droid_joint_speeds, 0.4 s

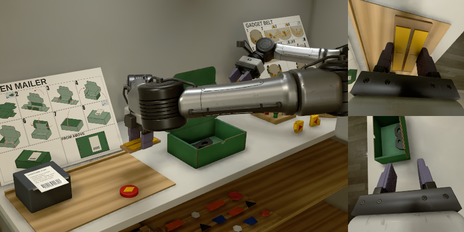R joints 68 34 -68 69 120 -66 -67, 642 -127 202, 0 83 -56, 100 -2 -3, 44. L joints 78 52 -90 83 84 -79 -55, 578 367 116, 0 0 -100, -100 -6 0, 49. Torso joints 479. Base. Camera -373 1031 673, 71 -59 -38, -63 -77 2

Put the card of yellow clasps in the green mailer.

[0.01, 0.00, 0.00, 0.00, 0.00, 0.00, 0.01, 0.53, 0.09, -0.30, -0.07, 0.29, -0.04, -0.07, 0.54, 0.58, -0.004, 0.000, 0.000, 0.000]
